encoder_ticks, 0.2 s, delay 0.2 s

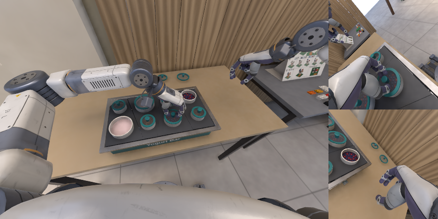R joints 103 68 -89 101 99 -65 -1, 559 -301 237, 0 1 -100, 82 58 1, 33, tips 15 23 124, 23 71 125, 6 71 125, -10 40 66, -21 39 60. L joints 85 35 -83 117 91 -57 -4, 416 -17 142, -2 -3 -100, -9 100 -2, 26, tips 15 -26 124, 23 -67 126, 6 -67 125, -10 -41 63, -22 -40 56. Torso joints 608. Base. Camera 126 5 534, 62 4 -78, 6 -100 0
3221,2821,1035,3198,3171,1313,2034,33,15,23,124,23,71,125,6,71,125,-10,40,66,-21,39,60,3014,2451,1102,3383,3089,1398,2005,26,15,-26,124,23,-67,126,6,-67,125,-10,-41,63,-22,-40,56,608,0,0,2048

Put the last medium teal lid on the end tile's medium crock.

3221,2821,1035,3198,3170,1312,2034,33,15,23,124,23,71,125,6,71,125,-10,40,66,-21,39,59,3045,2467,1135,3383,3131,1366,2013,60,15,-9,124,24,-85,126,6,-85,125,-10,-41,66,-22,-40,58,608,0,0,2048
